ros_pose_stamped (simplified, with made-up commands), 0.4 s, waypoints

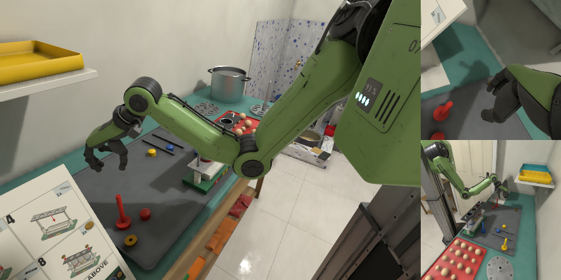R 577 -172 159, -1 -7 -100, 100 4 -1, 41, tips 15 19 124, 24 75 126, 6 75 125, -10 40 66. Base. Camera 333 262 545, -1 -84 -55, -100 -4 7
pose: {position: {x: 0.5774, y: -0.1715, z: 0.1589}, orientation: {x: 0.691, y: 0.722, z: -0.028, w: 0.020}}
gripper: {position: 0.0408}
thumb: {thumb_x: 0.0150, thumb_y: 0.0191, thumb_z: 0.1240}
index: {index_x: 0.0235, index_y: 0.0749, index_z: 0.1257}
middle: {middle_x: 0.0060, middle_y: 0.0750, middle_z: 0.1250}
ring: {ring_x: -0.0100, ring_y: 0.0402, ring_z: 0.0659}
base: {forward: 0.0000, left: 0.0000, turn_left: 0.000}

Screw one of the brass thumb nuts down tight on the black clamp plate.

pose: {position: {x: 0.5761, y: -0.1716, z: 0.1597}, orientation: {x: 0.691, y: 0.722, z: -0.028, w: 0.021}}
gripper: {position: 0.0411}
thumb: {thumb_x: 0.0151, thumb_y: 0.0189, thumb_z: 0.1240}
index: {index_x: 0.0240, index_y: 0.0752, index_z: 0.1249}
middle: {middle_x: 0.0060, middle_y: 0.0752, middle_z: 0.1250}
ring: {ring_x: -0.0100, ring_y: 0.0402, ring_z: 0.0660}
base: {forward: 0.0360, left: -0.0003, turn_left: -0.015}
